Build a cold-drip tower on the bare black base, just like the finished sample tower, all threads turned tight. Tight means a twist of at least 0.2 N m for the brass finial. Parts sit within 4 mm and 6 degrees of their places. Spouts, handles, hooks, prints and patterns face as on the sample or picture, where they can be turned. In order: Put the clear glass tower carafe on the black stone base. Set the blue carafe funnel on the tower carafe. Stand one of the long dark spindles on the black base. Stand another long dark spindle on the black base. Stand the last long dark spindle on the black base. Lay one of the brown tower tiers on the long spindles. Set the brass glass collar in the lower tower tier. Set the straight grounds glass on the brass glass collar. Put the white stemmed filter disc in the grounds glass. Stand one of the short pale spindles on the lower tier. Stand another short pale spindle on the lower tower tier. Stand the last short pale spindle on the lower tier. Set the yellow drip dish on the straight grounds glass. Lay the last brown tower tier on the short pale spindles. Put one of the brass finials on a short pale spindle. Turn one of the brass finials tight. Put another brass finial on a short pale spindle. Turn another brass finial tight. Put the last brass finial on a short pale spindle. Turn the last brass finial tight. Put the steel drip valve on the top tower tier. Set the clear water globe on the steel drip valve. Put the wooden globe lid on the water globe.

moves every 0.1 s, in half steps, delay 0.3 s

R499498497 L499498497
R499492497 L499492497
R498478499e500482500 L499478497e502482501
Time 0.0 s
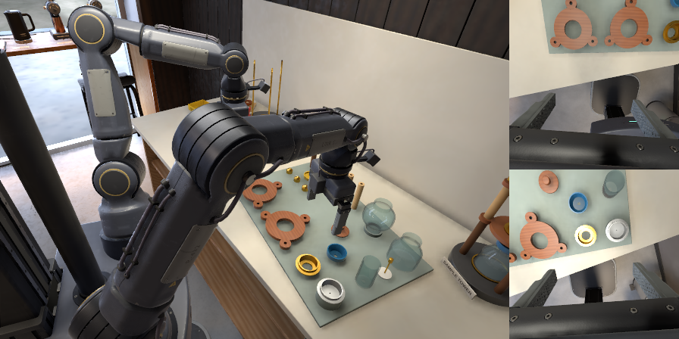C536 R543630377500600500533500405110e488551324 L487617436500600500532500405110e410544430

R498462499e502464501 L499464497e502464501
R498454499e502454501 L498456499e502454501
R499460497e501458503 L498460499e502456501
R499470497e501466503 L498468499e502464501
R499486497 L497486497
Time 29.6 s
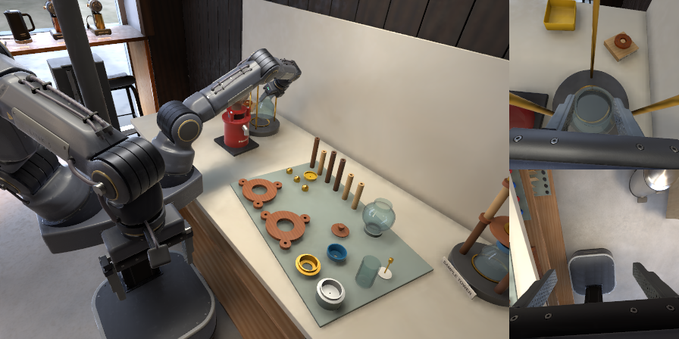C536 R458619326500600500420500441110e392541362 L513657601456577547573501568054e504591509

L499496497500500500500
hold
hold
hold
hold
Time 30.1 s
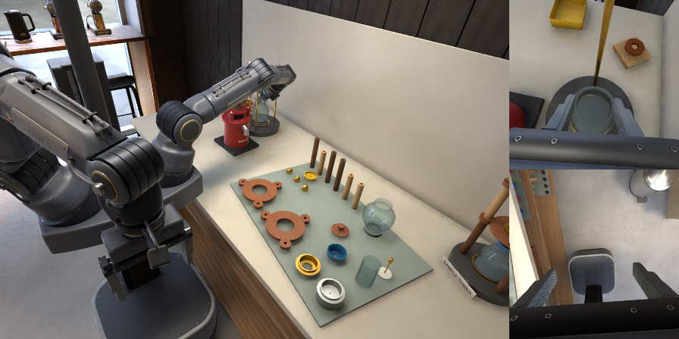C536 R458619326500600500420500441110e392541362 L510661604454577545570500572054e504593511

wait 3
L499508497
L500518496
L500524496
L498518499
L498510499
hold
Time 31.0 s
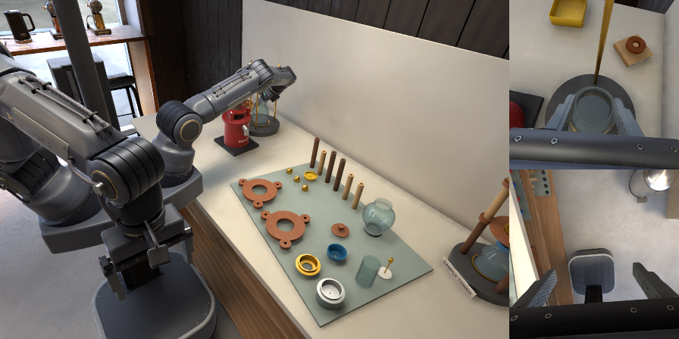C536 R458619326500600500420500441110e392541362 L511664603454577545570500572054e504595510

hold
hold
L497500501500500500511
hold
hold
hold
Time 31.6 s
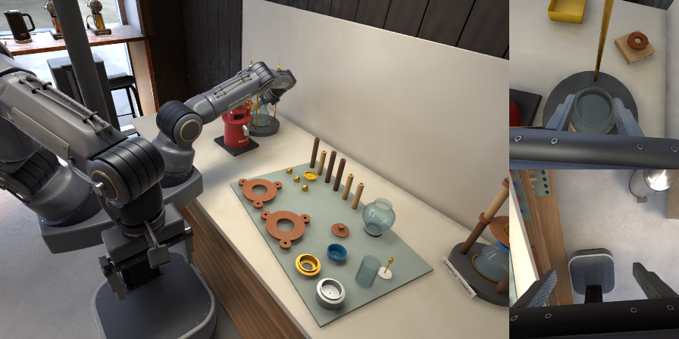C536 R458619326500600500420500441110e392541362 L511666603454577545570500572054e504596511

hold
hold
L499492497
L506468490
L517444477
L534450450e516456467
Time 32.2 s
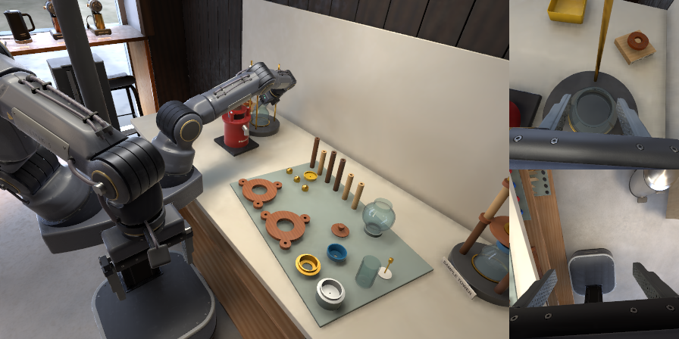C536 R458619326500600500420500441110e392541362 L511666603454577545570500572065e504596511

L548470424e525456449
L551488405e529456436
L543494399e527456432
L536500395500504500500
L533502395500508500500
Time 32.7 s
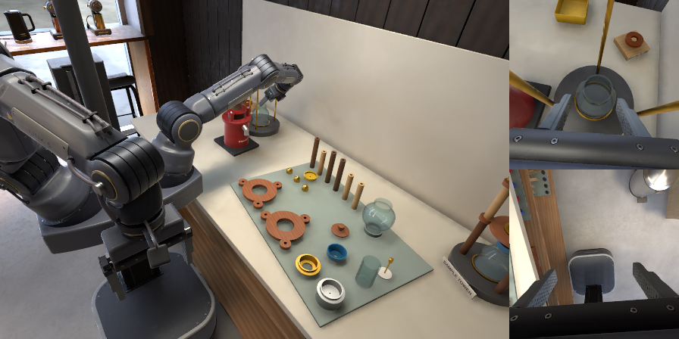C536 R458619326500600500420500441110e392541362 L520657591454577545570500572065e509585499

L531502394500518500500
L529502395500528500500
L525504397499532502500
L527506394499534502500
L527506394500534500500
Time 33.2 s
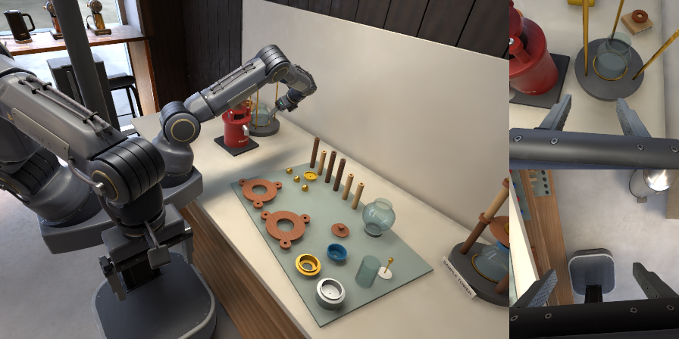C536 R458619326500600500420500441110e392541362 L530657563459577550577499564065e512571479

L524506395500534500513e481460441
L523508394500534500500
L523508394500534500500
L523508394500534500500
L522508391498534499500
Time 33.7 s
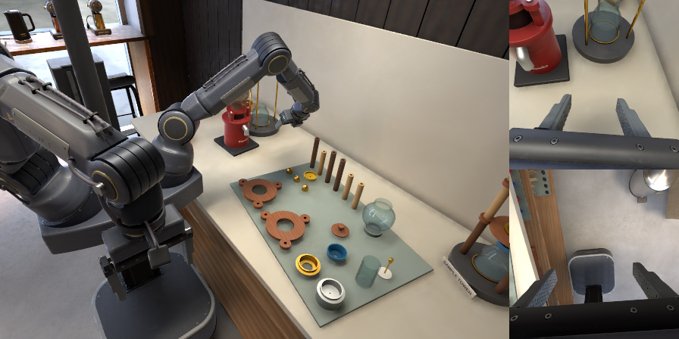C536 R458619326500600500420500441110e391541362 L537659535476576560593500537065e508559461

L520508394500532500500
L519508391500532500500
L518508393500532500500e482490453
L517508390499534502500
L519510389499534502500
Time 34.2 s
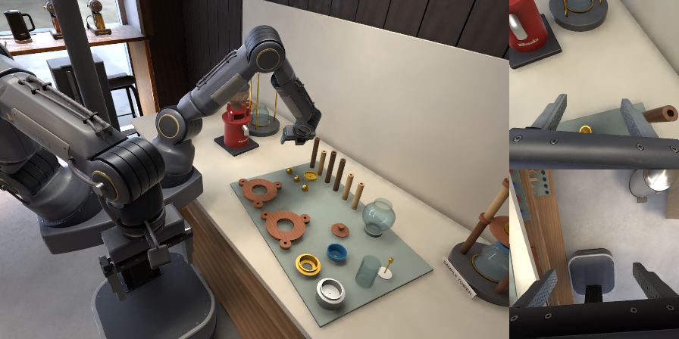C536 R458619326500600500420500441110e391541362 L543662506496576565600500507078e503554445

L519510389500534500500
L519510389500534500500
L520510387498534499500
L517510390498534499500
L517510390500534500500e487508456
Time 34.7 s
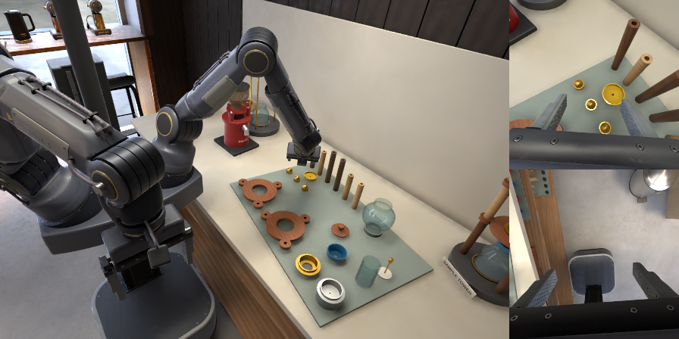C536 R458619326500600500420500441110e391541362 L549665477515576563597500476078e499553432

L517510388500534500500e489510458
L519510389500534500500e489512458
L518510386500534500500e487516456
L517510388500534500500e488518459
L518510386498534499500e490518460
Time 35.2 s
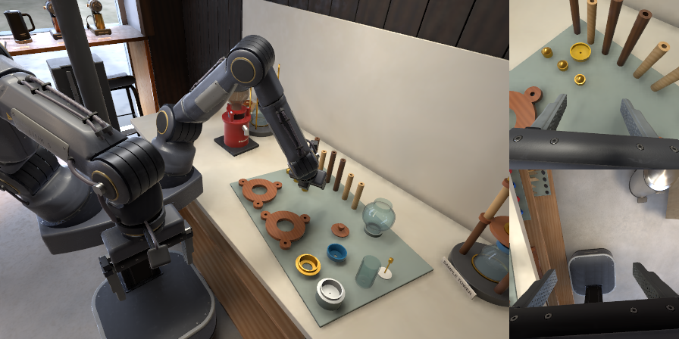C536 R458619326500600500420500441110e391540362 L554668447534577555585500447078e495555420

L518510386498536499500e491520461
L517512388500534500500e495524464
L516514385500534500500
L517516388498534499500
L514518395498532499500
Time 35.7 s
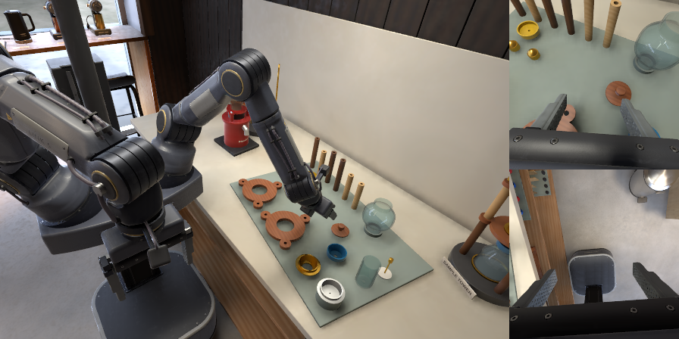C536 R458619326500600500420500441110e391540362 L559671417549577542564500424078e492560410

L507512436500520500500
hold
L499498502
hold
L499498502
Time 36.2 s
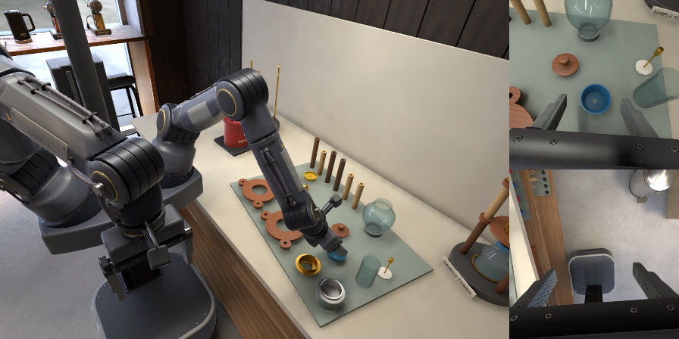C536 R458619325500600500420500441110e391540362 L563675393558577529544501410078e492566403

hold
hold
L500498504
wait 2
L497498501
hold
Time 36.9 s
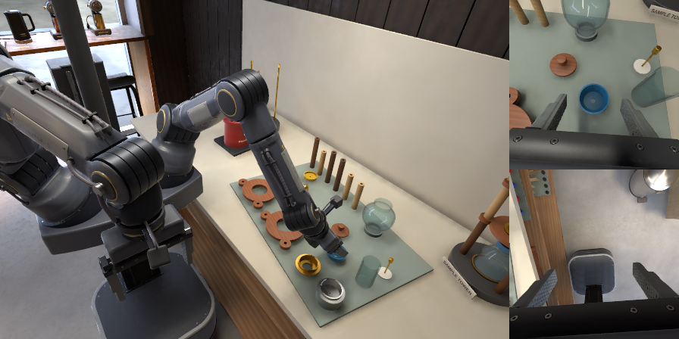C536 R458619325500600500420500441110e391540362 L563675394558577529544500410078e492566403

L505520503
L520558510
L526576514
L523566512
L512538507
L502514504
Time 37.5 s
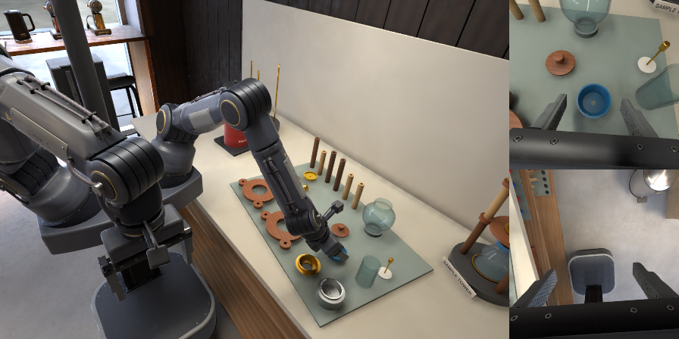C536 R458619325500600500420500441110e391541362 L567685395557577529544501410078e495574400

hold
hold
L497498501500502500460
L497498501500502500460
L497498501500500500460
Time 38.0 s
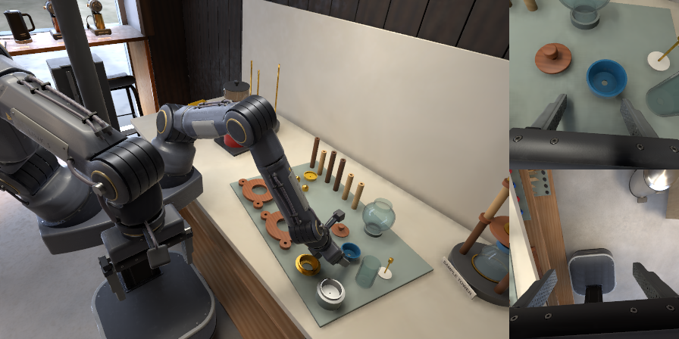C536 R458619326500600500420500441110e391540362 L568690396558577529544500410078e497579399

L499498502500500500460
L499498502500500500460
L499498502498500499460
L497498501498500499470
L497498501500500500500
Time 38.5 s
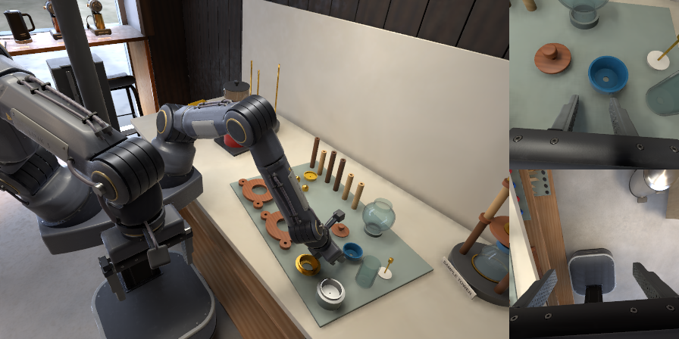C536 R458619326500600500420500441110e391540362 L569690396558577528543501410030e497579399

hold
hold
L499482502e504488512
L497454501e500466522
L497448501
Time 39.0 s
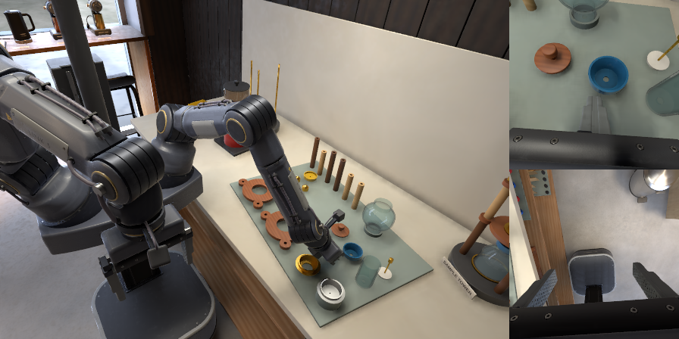C536 R458619326500600500420500441110e391540362 L568690396558577528544500410000e497579399

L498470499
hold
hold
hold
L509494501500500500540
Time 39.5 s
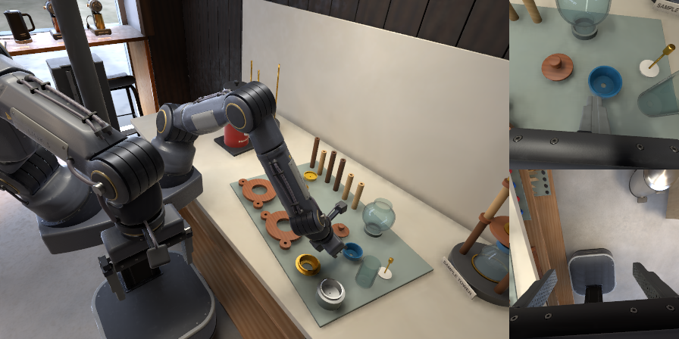C536 R458619326500600500420500441110e391540362 L569683396558577528543500410000e496573402

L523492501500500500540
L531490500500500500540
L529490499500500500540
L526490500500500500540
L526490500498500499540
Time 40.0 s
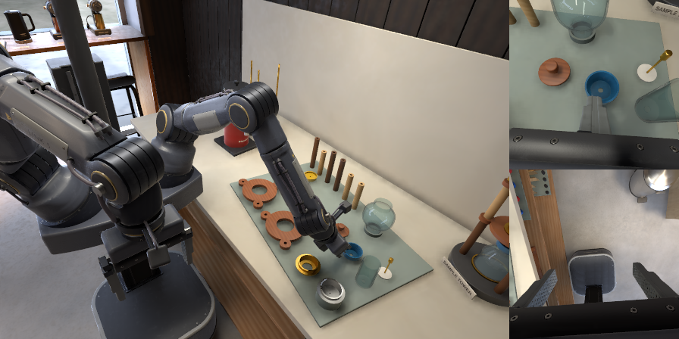C536 R458619326500600500420500441110e391540362 L573682396557577528544500410003e499574404

L516494501498500499540
L503496499500500500532
hold
hold
hold
